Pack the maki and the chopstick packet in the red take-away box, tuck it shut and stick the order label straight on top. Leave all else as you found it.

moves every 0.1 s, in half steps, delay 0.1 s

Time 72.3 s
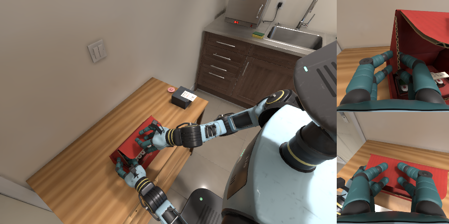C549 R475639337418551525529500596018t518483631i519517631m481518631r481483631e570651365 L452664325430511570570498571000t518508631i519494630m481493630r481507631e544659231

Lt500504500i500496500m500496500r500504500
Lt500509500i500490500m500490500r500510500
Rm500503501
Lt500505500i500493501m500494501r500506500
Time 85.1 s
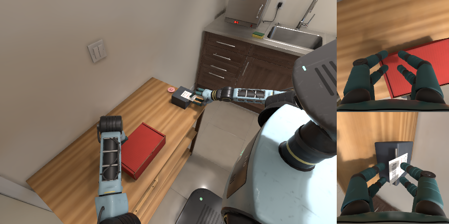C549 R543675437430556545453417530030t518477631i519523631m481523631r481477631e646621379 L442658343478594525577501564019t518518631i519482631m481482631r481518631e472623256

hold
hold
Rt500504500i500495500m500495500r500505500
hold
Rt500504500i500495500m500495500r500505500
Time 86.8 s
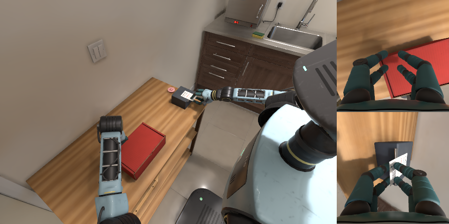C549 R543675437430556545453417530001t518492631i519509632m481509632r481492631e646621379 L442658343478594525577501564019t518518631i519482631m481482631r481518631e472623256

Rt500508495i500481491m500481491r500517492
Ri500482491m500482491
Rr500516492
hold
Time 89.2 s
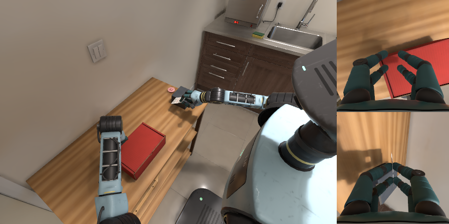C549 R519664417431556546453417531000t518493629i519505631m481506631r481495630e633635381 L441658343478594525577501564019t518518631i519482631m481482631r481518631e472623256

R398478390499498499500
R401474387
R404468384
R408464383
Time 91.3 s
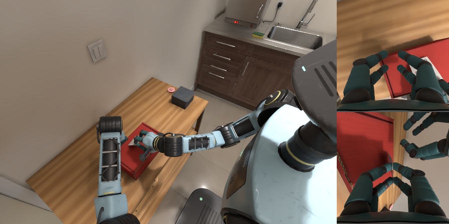C549 R469658346432559545451419532000t518493629i519505631m481506631r481495630e570655351 L441658343478594526577501564019t518518631i519482631m481482631r481518631e472623256

hold
R504498501
hold
hold
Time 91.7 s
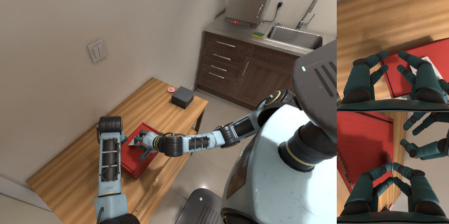C549 R469658347432559544451419532000t518493630i519505631m481506631r481495630e570655351 L441658343478594526577501564019t518518631i519482631m481482631r481518631e472623256

hold
R506514497500504500500 Lt500501500i500499500m500499500r500501500
R508530494500508500500 L504500501
R511540492500510500500 L516504513494500497500
R514540492i500486493 L530510530490500493500
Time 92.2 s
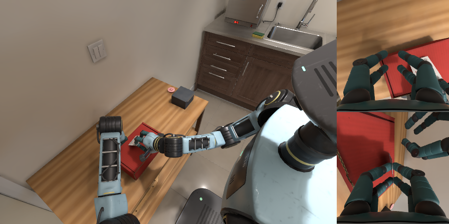C549 R470660346434559546451419533000t518493630i519505631m481506631r481495630e571656350 L441658343478594526577501564021t518519631i519482631m481481631r481518631e472623257

R516536490499504501500 L547518547484500487500
R516532493 L558524561482500484500
R513522496 L562530559482500484500
L558532555484500487500
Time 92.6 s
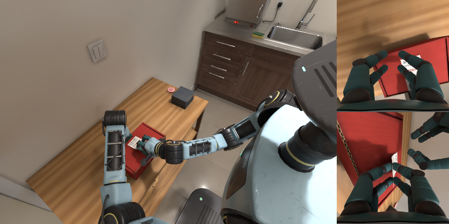C549 R471666345435559548453419535000t518493630i519505631m481506631r481495630e574657349 L448661350485597517577501563021t518519631i519481631m481481631r481519631e475621269

L548538537489500492500
R503500497 L535540524
L521536510
L511528503
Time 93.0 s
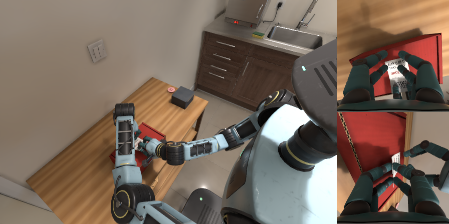C549 R472667345434559547453419535000t518493630i519505631m481506631r481495630e575657349 L456667356489599511577501563021t518519631i519481631m481481631r481519631e480622276

hold
hold
L501508499
Lr500502501
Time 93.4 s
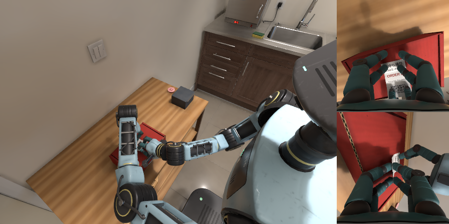C549 R472667345434559547453419535000t518493630i519505631m481506631r481495631e575657349 L456669357489599511577501563021t518519631i519481631m481481631r481518631e480622276

hold
hold
R499498501t500503499i500493497m500491496r500507497 L501508499r500503501
R497496503t500501500i500501500m500500499r500499500
R496494504t500498500i500502500m500502500r500498500 L501510499
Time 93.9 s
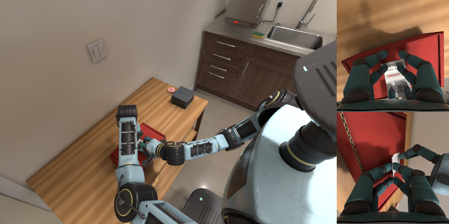C549 R472667345434559547453419535000t518493630i519506631m481506631r481494631e575657349 L456669357489599511577501563021t518519631i519481631m481481631r481518631e480622277

R494496503t500495500i500504500m500504500r500496500
R494496503t500488501i500513500m500512500r500488500 Lr500504501
R494496503t500474501i500523500m500522500r500474500
R496494501t500473500r500473498
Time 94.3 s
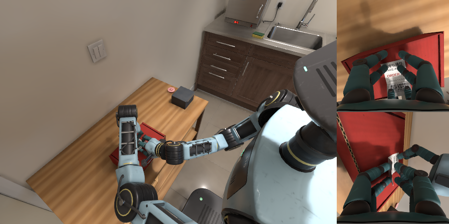C549 R471666345435559547453419535021t518481631i519517631m481517631r481481632e574657349 L456670357489599511577501563021t518519631i519481631m481481631r481518630e480622277

Rt500477499r500478497 Lr500504502
Rt500485499r500486497
R503502497t500487499 Lr500505502
Rt500499501i500494499m500494499r500501501
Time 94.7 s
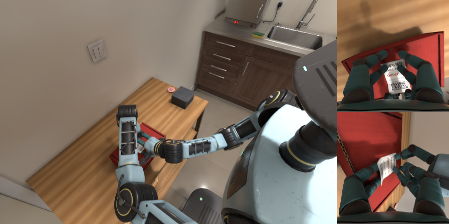C549 R470665346434558547453419535048t518466629i519530631m481530631r481466629e573656349 L457670357490599511577501563021t518519631i519481631m481481631r481518630e480622277

Rt500507501i500487498m500488498r500511501
Rt500511500i500482496m500482496r500518499
Rt500509499m500487496 Lr500506502
Rt500507499i500492498m500492498
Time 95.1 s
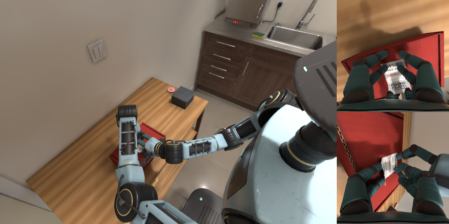C549 R471666346434559547453419535023t518475630i519514628m481515628r481478630e573656349 L456670357490599511577501563021t518519631i519481631m481481631r481518631e480622277

Rt500503500i500499501m500499501r500503500
R506496497i500502502m500502503r500500501 L501510499r500506503
R508496494t500500501i500503502m500503502r500499501
R510498493r500499501 L501512499
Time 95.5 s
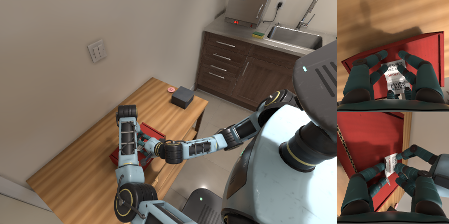C549 R471666345434559548453419535021t518476630i519514629m481515629r481479630e574656349 L456669356490599511577501563021t518519631i519481631m481481631r481518631e480622277

R511498494i500502501m500502501 Lr500507503
R513496493i500502501
R513496493
R514494492 Lr500508502
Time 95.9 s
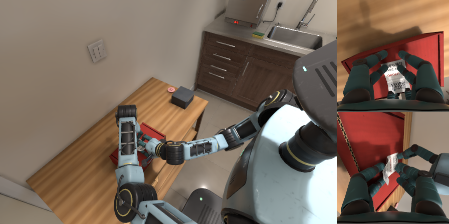C549 R472666345434559548453419535024t518476631i519516630m481516630r481477632e574657349 L457669356490599511577501563021t518519631i519481631m481481631r481518631e480622276

R514494492
R516492490
R516492490m500501500
R517490489i500501500 Lm500499501
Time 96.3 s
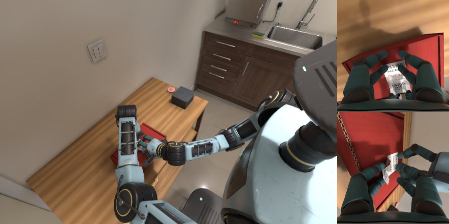C549 R473666344434558547453419535024t518476631i519516630m481517630r481476632e575657349 L457669356490599511577501563021t518519631i519481631m481482631r481520631e480622276

R520490489r500502499 Lm500498501
R521490487
R524490484t500497501i500504501m500504501r500499499
R525490483t500493501i500512501m500512501r500495499e504502499 Lr500504502
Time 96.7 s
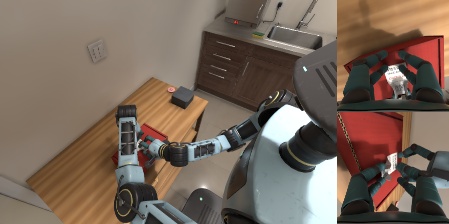C549 R476664342434558547453419535025t518477631i519518631m481518631r481475632e577658348 L457669356491599511578500563021t518519631i519481631m481481631r481522631e480622277

R527490482t500494500 Lr500503502e497500497
R521492487500502497500m500508500 Lr500502502
R516494490 Lr500501502
R507496496
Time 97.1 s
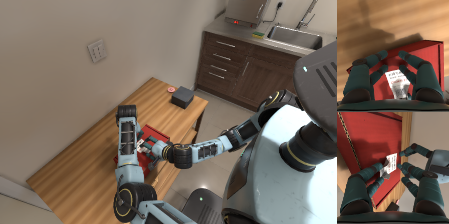C549 R479663340434558548453419535041t518471631i519528631m481528631r481472632e578658348 L457669356491599511578500563021t518519631i519481631m481482631r481522632e480622276

Lr500500502
Lm500497500r500499502
hold
Lr500499501
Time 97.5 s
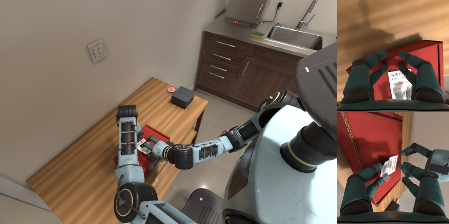C549 R479663340435559548453419535042t518471631i519528631m481529631r481471631e577658348 L457669357491599511578500563021t518519631i519481631m481479631r481521632e480622276

Lm500501500r500499501
R497502500
Lr500498501
hold
R497500500 Lm500501500r500498500
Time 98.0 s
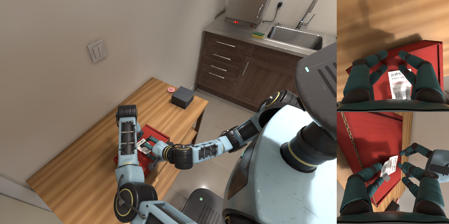C549 R479663340435559548453419535042t518471631i519528631m481529631r481471631e577658348 L457669357491599511577500563021t518519631i519481631m481480631r481521632e480622276

Lr500497500
Lm500502500
Lr500496500
R503500500500496500500
R506500503500492500500
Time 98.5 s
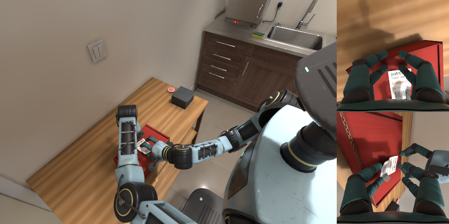C549 R479663340435559548452419535042t518471631i519529631m481529631r481471631e577658348 L457669357491599511577500563021t518519631i519481631m481480631r481521632e480622277

R508500506500486500500 Lr500495500
R510500507500484500500
R511500508500482500500 Lr500494499
R511500508500482500500
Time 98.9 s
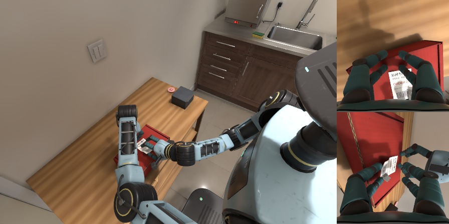C549 R480663341431559542450419531042t518471631i519529631m481529631r481471631e580658352 L457669357491599511577500563021t518519631i519481631m481480631r481521632e480622277

R511502508500482500500
R511502508500482500500 Lm500502500r500493499
R510502507500486500500
Lr500492499
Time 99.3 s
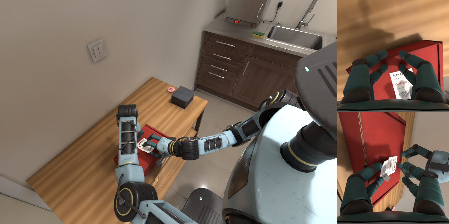C549 R482663342427559535447419526042t518471631i519529631m481529631r481471631e585658356 L457669357490599511577501563021t518519631i519481631m481480631r481521631e480622277

R501500501500496500500
hold
Lm500503500r500492499
hold
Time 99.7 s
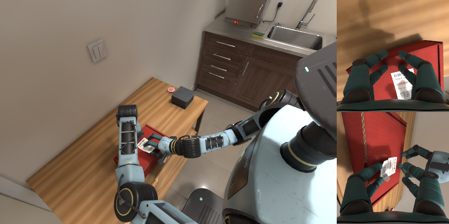C549 R482663342427559534447419525042t518471631i519529631m481529631r481471631e585658357 L457669357490599511577501563021t518519631i519481631m481480631r481520631e480622277

L497512497
L497504497r500492498
L497496497500500503500
R494498497 L500488497
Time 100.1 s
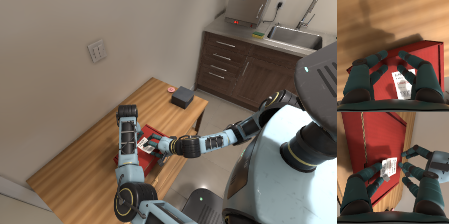C549 R482663342427559534447419525042t518471631i519529631m481529631r481471631e585658357 L457669356490599510577501563021t518519631i519481631m481483631r481514630e480622276

R492498494500498500500t500499500i500502500m500501500r500499500 L504480499m500501500r500502500
R490496493 L510482496m500499500r500506501
R492496492500496500500 L510490493m500498500
L508496494r500504501
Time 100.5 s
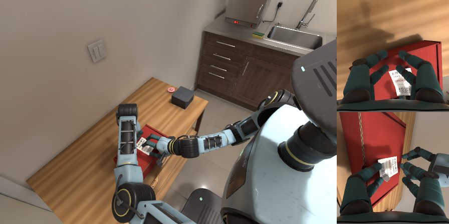C549 R480663342426559533446419525044t518470631i519530631m481529631r481470631e584658357 L457667356489599511577502563021t518519631i519481631m481482631r481517630e479622276

L504500496
Rr500500499
R501500499
L501498499
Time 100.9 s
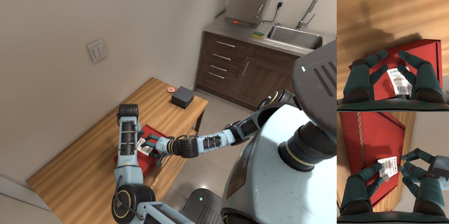C549 R480663341426559532446419524044t518470631i519530631m481530631r481470631e584658357 L458667356489599511577502563021t518519631i519481631m481481631r481519631e479622275

L508490497
Rr500499500 L518480493
L531482492
R503498500 L540494489500498500500
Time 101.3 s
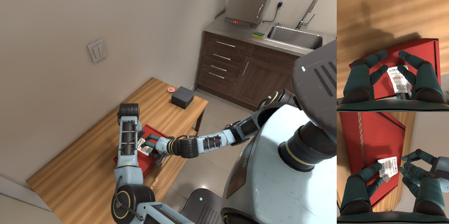C549 R480663341426559532446419524044t518470631i519530631m481530631r481470630e584658357 L460665355489599511577502563021t518519631i519481631m481481631r481519631e479622274

Rr500500501 L537510492
L525522494
L513526496
L506524497
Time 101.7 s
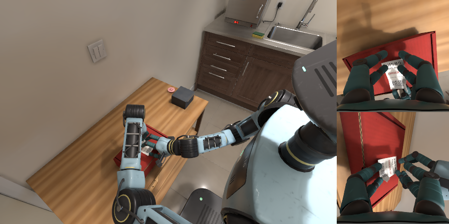C549 R480663341426559532446419524044t518470631i519530631m481530631r481470631e584658357 L464668354489599511577502564021t518519631i519481631m481481631r481519631e479625273

L503520497
L501518499
L501514499
L501512499
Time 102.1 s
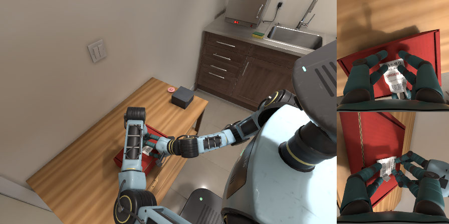C549 R480663341426559533446419524044t518470631i519530631m481530631r481470632e584658357 L465670354489599511577501564021t518519631i519481631m481481631r481518630e480626273

Lr500501501
hold
Rr500500499 Lr500502501
hold
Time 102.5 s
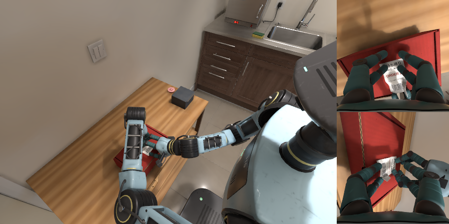C549 R480663341426559533446419524044t518470631i519530631m481530631r481470631e584658357 L465670354489599511577501564021t518519631i519481631m481481631r481518630e480625273

L501512499
R501500499 L501514499
R503500497 L501516499m500499501r500503502
R506500497
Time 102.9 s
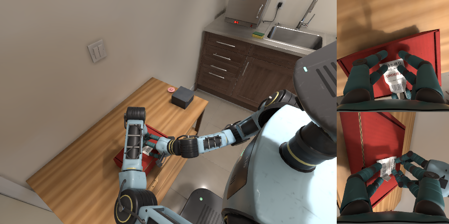C549 R480663341426559533446419524044t518470631i519530631m481530631r481470631e584658357 L465670354489599511577501564021t518519631i519481631m481481631r481518630e480625273

hold
R506498497
R506498497 Lm500500502r500504502
R506498497
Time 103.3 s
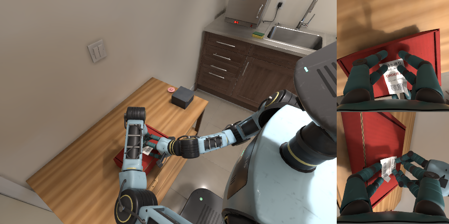C549 R481663341426559533446419524044t518470631i519530631m481530631r481470631e584658357 L465670354489599510577501564021t518519631i519481631m481481631r481518630e480625273

R504500499
R504500499 Lr500504502
R504500499 Lm500499501
R504500499
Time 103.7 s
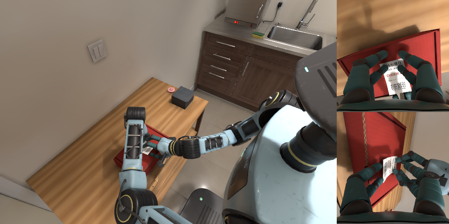C549 R482663340426559533446419524044t518470631i519530631m481530631r481470631e585658357 L465670354489599510577502564021t518519631i519481631m481482631r481518631e480625274

Lr500504502
R501500499 Lm500498501
Lr500505502
Lr500505503
hold
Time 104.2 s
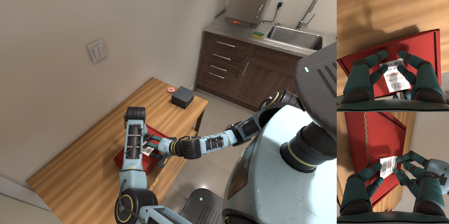C549 R482663340426559533446419524044t518470631i519530631m481530631r481470631e585658356 L465670354490599510577501564021t518519631i519481631m481481631r481518631e480625274

Lr500506503
hold
R518492499 L501504499
R544482499500502500500 L501488499500500500500r500507502
R569468510500512500500 L507482493499494499500
R585458531500526500500 L516482487496486496500r500507502
